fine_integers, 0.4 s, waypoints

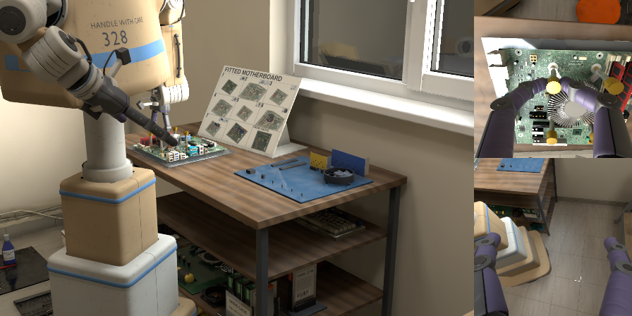R 323 -312 369, 19 74 -65, 93 -35 -12, 126, tips 0 -74 146, 0 74 147. L -175 551 79, 0 0 -100, -91 42 0, 12, tips 0 15 145, 0 -13 145. Base. Camera 921 -1224 651, -39 87 -30, 91 41 -1
32292,-31167,36943,-20360,-13319,-8321,12610,0,-7439,14612,0,7362,14674,-17477,55130,7932,-16960,26436,34,1178,0,1523,14533,0,-1315,14549,0,0,0

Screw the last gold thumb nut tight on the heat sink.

32306,-31163,36945,-20355,-13310,-8312,12610,0,-7437,14613,0,7361,14675,-17445,55119,7962,-19011,25011,49,1388,0,1754,14537,0,-1524,14555,0,0,0
